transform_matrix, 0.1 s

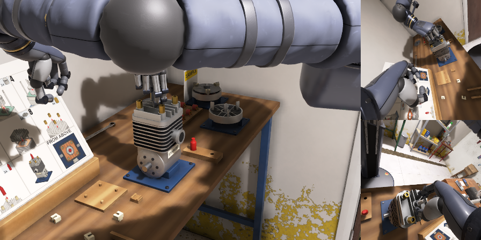R 470 -25 1016, 0 0 -100, -55 84 0, 23, tips 15 28 124, 24 66 126, 7 66 125, -10 41 66, -21 39 60. L 599 211 1093, 0 0 -100, -2 100 0, 12, tips 17 -28 106, 17 -67 108, 7 -43 74, -10 -40 66, -22 -39 59. Base. Camera 175 841 1380, 24 -88 -42, -97 -25 -1
right matrix: -0.835 -0.550 -0.001 0.470 -0.550 0.835 0.002 -0.025 0.000 0.002 -1.000 1.016; gripper: 0.023; thumb: 0.015 0.028 0.124; index: 0.024 0.066 0.126; middle: 0.007 0.066 0.125; ring: -0.010 0.041 0.066; little: -0.021 0.039 0.060
left matrix: -1.000 -0.023 0.001 0.599 -0.023 1.000 -0.001 0.211 -0.001 -0.001 -1.000 1.093; gripper: 0.012; thumb: 0.017 -0.028 0.106; index: 0.017 -0.067 0.108; middle: 0.007 -0.043 0.074; ring: -0.010 -0.040 0.066; little: -0.022 -0.039 0.059
base: 0.000 0.000 0.000

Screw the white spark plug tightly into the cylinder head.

right matrix: -0.836 -0.549 0.000 0.470 -0.549 0.836 0.001 -0.025 0.000 0.001 -1.000 1.016; gripper: 0.020; thumb: 0.015 0.030 0.124; index: 0.024 0.062 0.126; middle: 0.007 0.063 0.125; ring: -0.010 0.041 0.065; little: -0.021 0.038 0.059
left matrix: -1.000 -0.023 0.001 0.599 -0.023 1.000 0.000 0.211 -0.001 -0.001 -1.000 1.093; gripper: 0.013; index: 0.017 -0.067 0.107; little: -0.021 -0.039 0.059
